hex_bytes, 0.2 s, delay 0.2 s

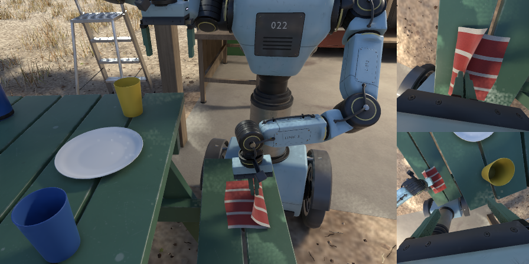R -89 218 733, 0 100 0, -96 0 27, 110. L 143 629 609, 13 99 -1, -99 13 9, 2. Camera 1114, -3 55 84, 100 5 0

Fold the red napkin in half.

80080180080080080000080E92E83D834809816FFF
